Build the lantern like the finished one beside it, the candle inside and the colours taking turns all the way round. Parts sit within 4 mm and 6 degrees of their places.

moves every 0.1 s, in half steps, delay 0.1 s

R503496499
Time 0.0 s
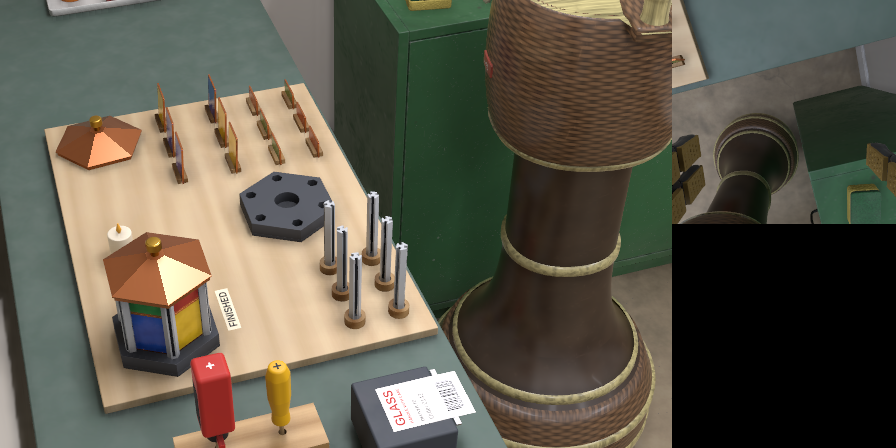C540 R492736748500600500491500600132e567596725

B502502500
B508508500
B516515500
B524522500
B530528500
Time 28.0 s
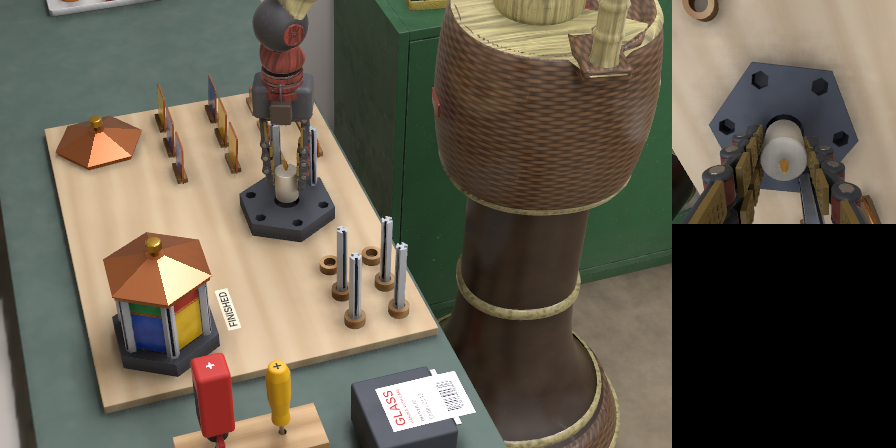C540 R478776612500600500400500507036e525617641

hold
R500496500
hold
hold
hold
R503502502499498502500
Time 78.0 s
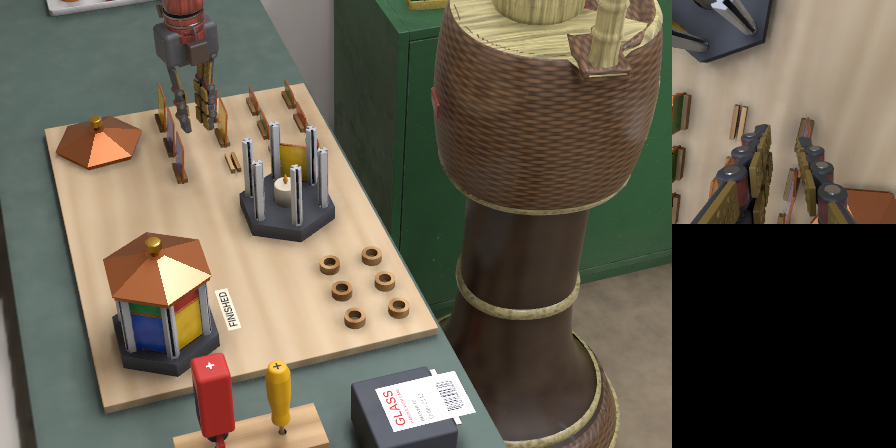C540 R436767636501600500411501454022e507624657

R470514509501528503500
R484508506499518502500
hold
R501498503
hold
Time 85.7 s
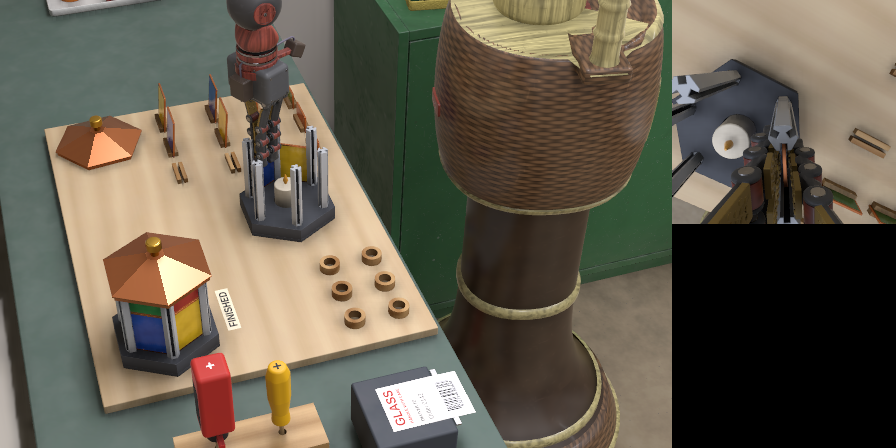C540 R468773621500600500427500568011e521617647

R502486504
R502472504
R502456501
R503440502
R501424503500500500508
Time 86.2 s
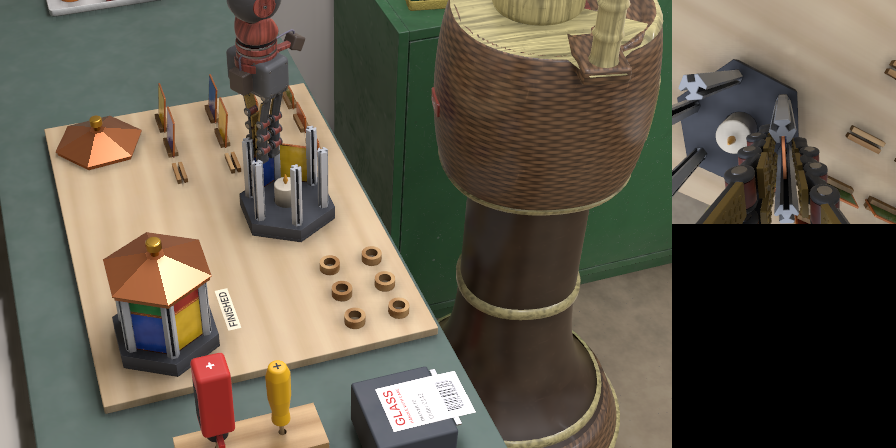C540 R468768621500600500427500568014e524613649

R500408504
R498412511500494500500
R495432518500486500500
R489458531501476498500
R483482541501468498500
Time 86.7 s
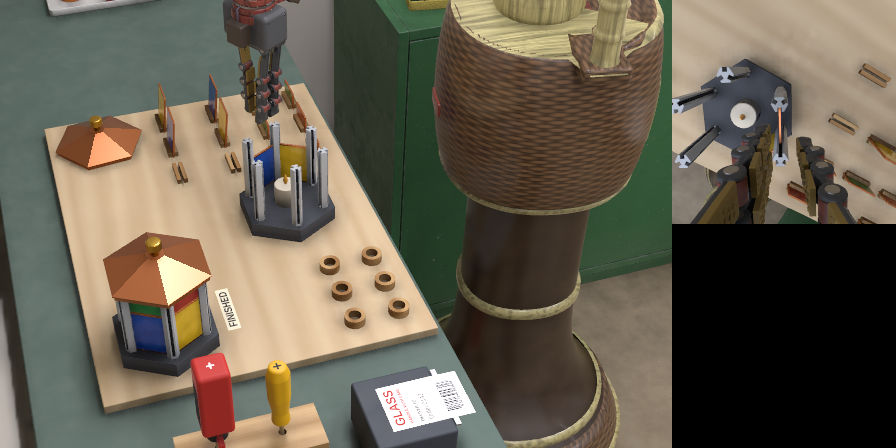C540 R467747623499600500422499563022e534602655

R477508551500462500500
R474528559500460500500
R472538565500462500500
R471542567500462500500
R473542568502460501500
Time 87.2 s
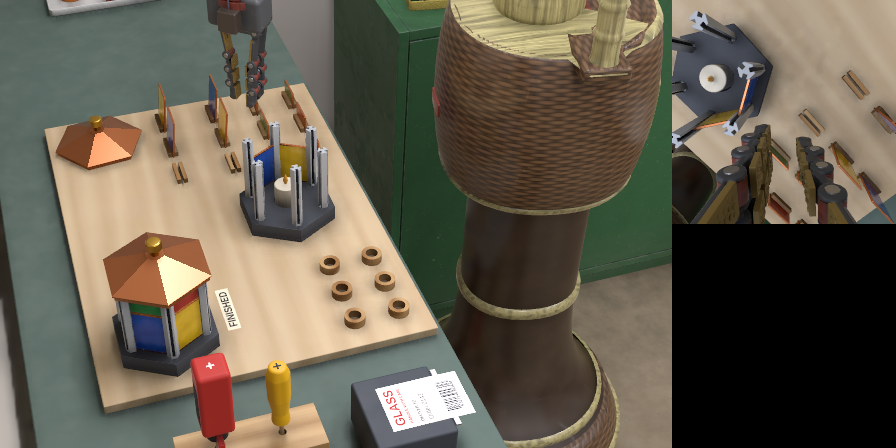C540 R460751636500600499407500536022e528605660

R471542567501460503500
R471542567501460503500
R471542567502460501500
R474538562502460501500
R478532553502462501500
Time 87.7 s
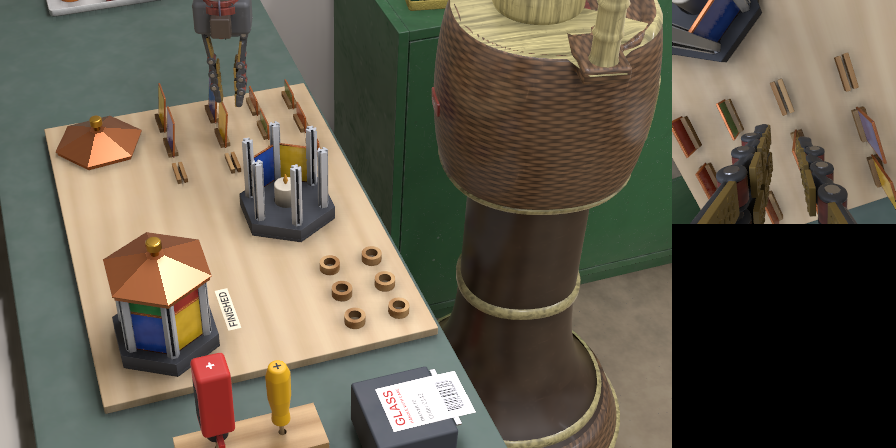C540 R451765655500600500400500495022e515614668

R483524541501466503500
R488516530501472503500
R496510521500482500500
R501502510500492500500
hold
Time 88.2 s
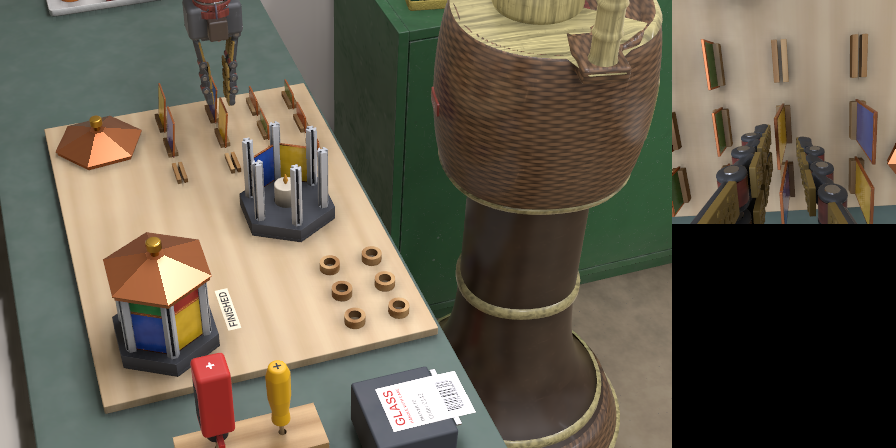C540 R447771664500600500404500471022e511618671

R502496501
hold
R501506503
R499522502
R500532500
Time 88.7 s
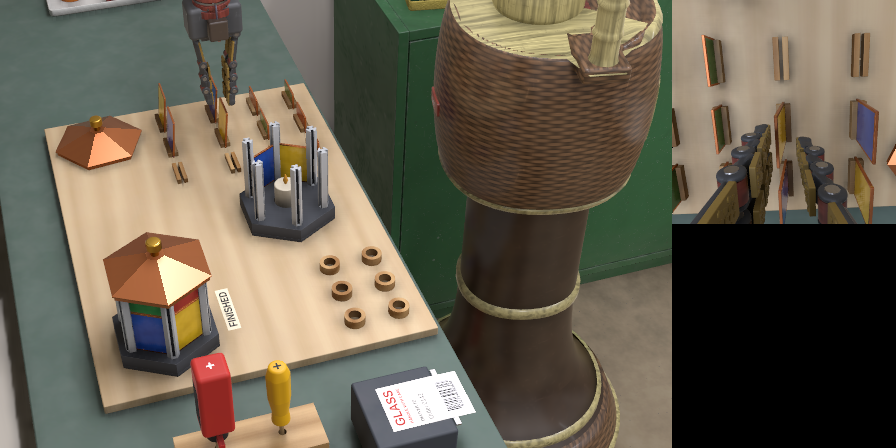C540 R447772664500600500404500471022e510620671

R500534500
R502524501
hold
hold
hold
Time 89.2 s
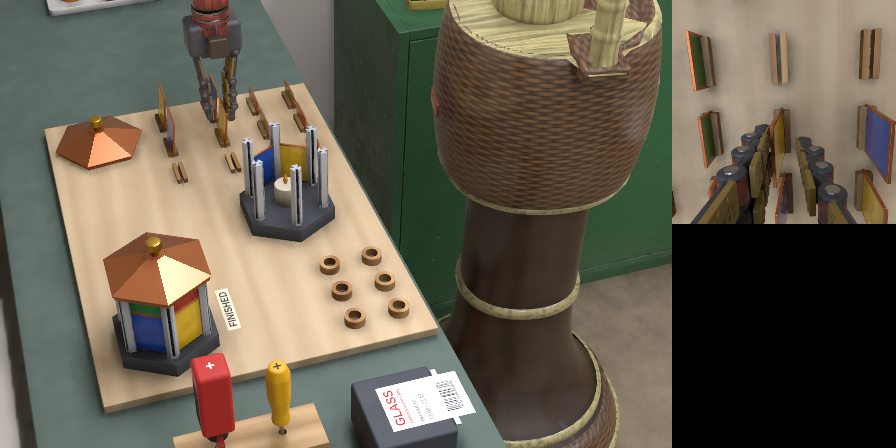C540 R446779663500600500404500471022e507623671

R502498504500500500478
hold
hold
R502496501
hold
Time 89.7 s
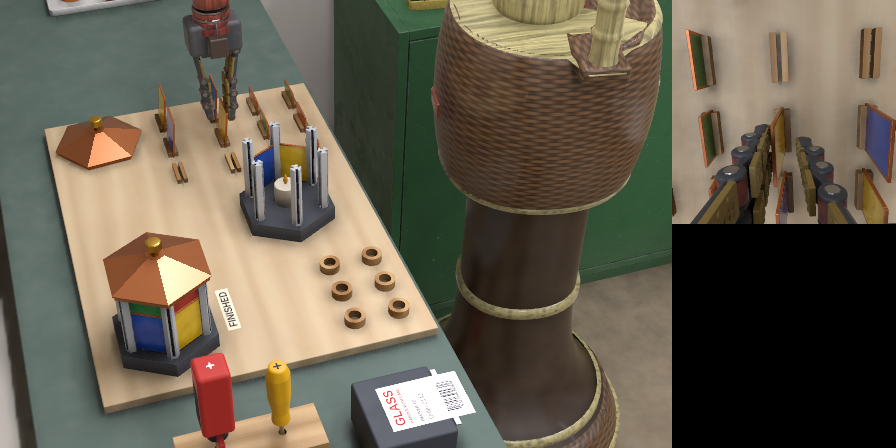C540 R446779664500600500404500471022e507623671

hold
hold
hold
hold
hold
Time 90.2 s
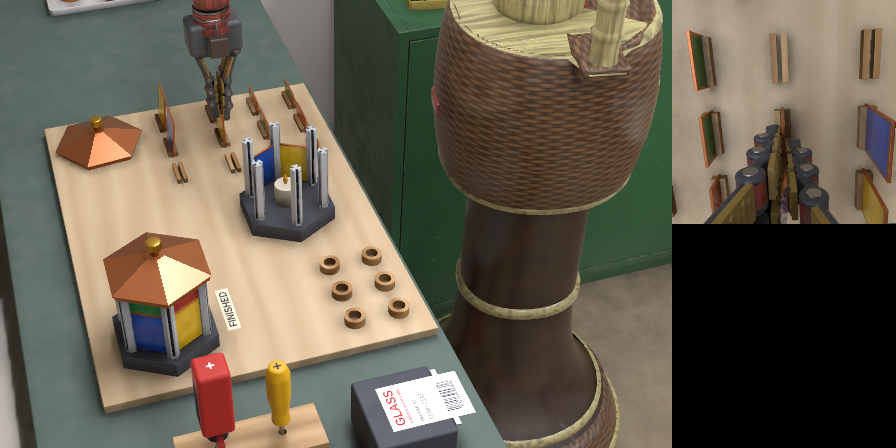C540 R446779663500600500404500471003e507623671

hold
hold
R501488503
R501474503
R502454501
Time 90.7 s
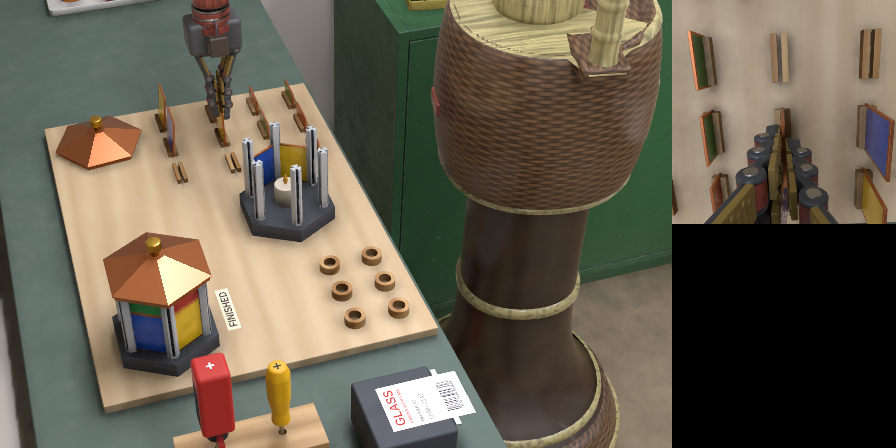C540 R446778664500600500404500470002e507623671

R503434502
R507420497
R509412487
R513416468
R517424451
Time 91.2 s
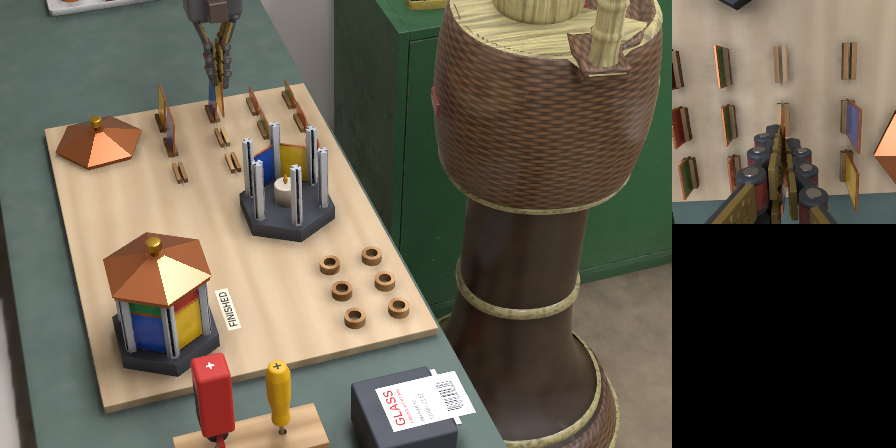C540 R448757660499600500404499471002e519610670

R523438434
R529450418
R531458408
R534462403
R534464403
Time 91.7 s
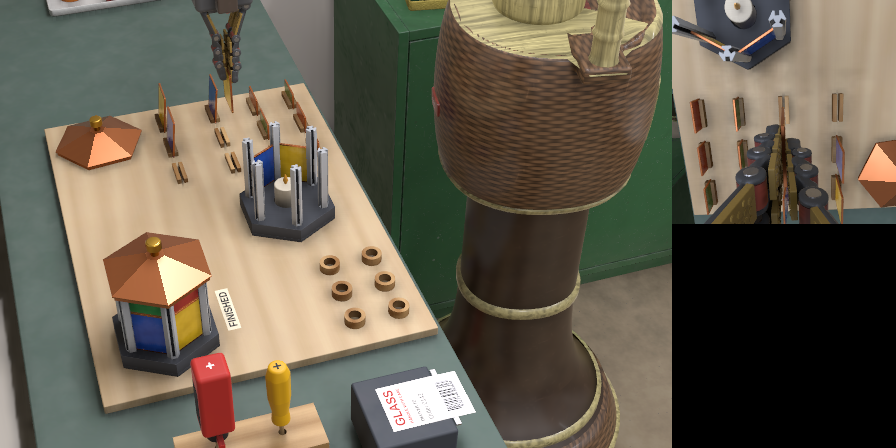C540 R454745640500600501404500471002e527604663

R535464404
R533472407
R530484417
R524496430
R518504445
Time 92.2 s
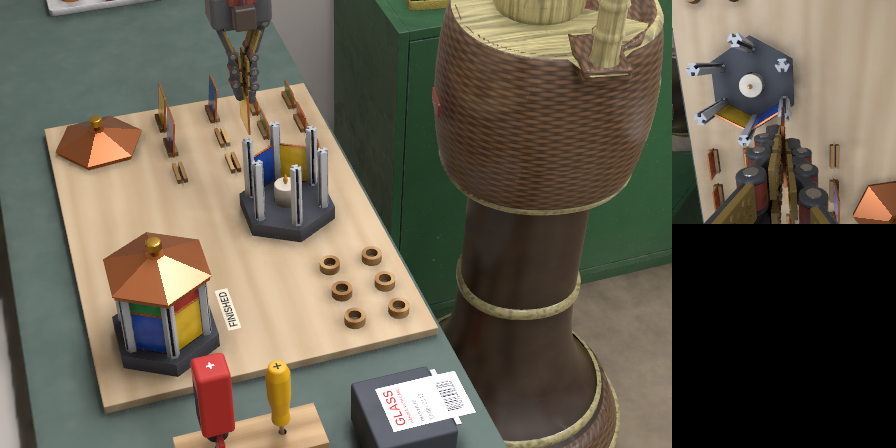C540 R462739616500600501404500471002e534601653

R514510464
R510516480
R507512493
hold
hold
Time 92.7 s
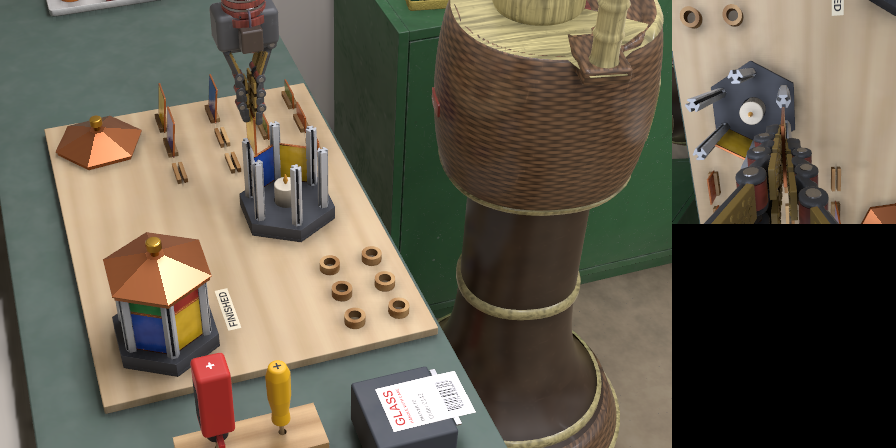C540 R465742608500600500404500471002e534603649

hold
hold
R502502501
R500508500
R502512501
